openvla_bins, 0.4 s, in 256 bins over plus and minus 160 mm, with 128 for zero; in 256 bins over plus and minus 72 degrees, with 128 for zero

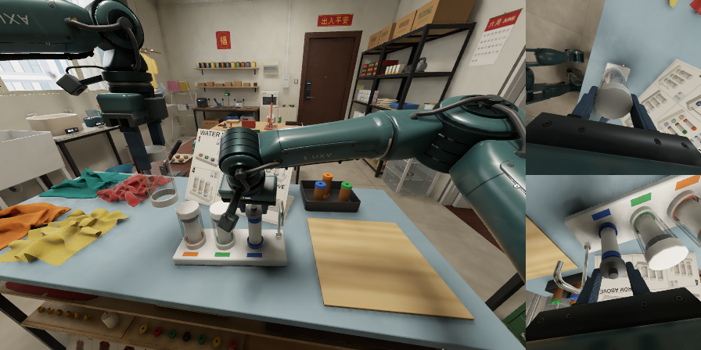R -23 82 438, 5 55 83, -99 -5 10, 44. L -226 -36 360, 0 89 46, -2 -46 89, 55. Base. Head -5 28. Camera 432, 0 -89 -46

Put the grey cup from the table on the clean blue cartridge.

128 134 130 128 128 128 78 128 128 128 128 128 128 104 128 128 128 128 128
